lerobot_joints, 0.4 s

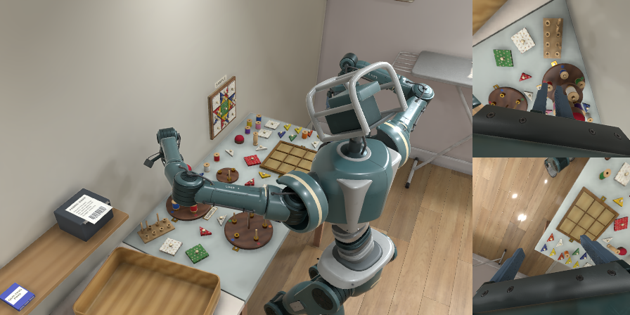R joints 133 78 -116 102 -78 104 -132, 390 -429 302, 0 1 -100, 42 91 1, 110. L joints 104 49 -108 75 -79 86 98, 542 342 206, 0 0 -100, 96 -28 0, 15. Torso joints 409. Base. Camera -520 916 1241, 61 -50 -61, -64 -77 -1
{"right_j1.pos": 133.4, "right_j2.pos": 77.9, "right_j3.pos": -116.5, "right_j4.pos": 102.1, "right_j5.pos": -77.9, "right_j6.pos": 103.8, "right_j7.pos": -131.8, "right_grip.pos": 100, "left_j1.pos": 104.4, "left_j2.pos": 48.9, "left_j3.pos": -107.7, "left_j4.pos": 75.5, "left_j5.pos": -79.1, "left_j6.pos": 86.1, "left_j7.pos": 98.4, "left_grip.pos": 14, "t1.pos": 408.7, "forward.pos": 0.0, "left.pos": 0.0, "turn_left.pos": 0.0}

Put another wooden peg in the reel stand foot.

{"right_j1.pos": 133.3, "right_j2.pos": 77.9, "right_j3.pos": -116.5, "right_j4.pos": 102.2, "right_j5.pos": -77.9, "right_j6.pos": 103.7, "right_j7.pos": -131.7, "right_grip.pos": 100, "left_j1.pos": 98.8, "left_j2.pos": 45.8, "left_j3.pos": -109.3, "left_j4.pos": 57.2, "left_j5.pos": -78.0, "left_j6.pos": 82.8, "left_j7.pos": 84.9, "left_grip.pos": 14, "t1.pos": 409.3, "forward.pos": -0.2, "left.pos": -0.1, "turn_left.pos": 0.0}
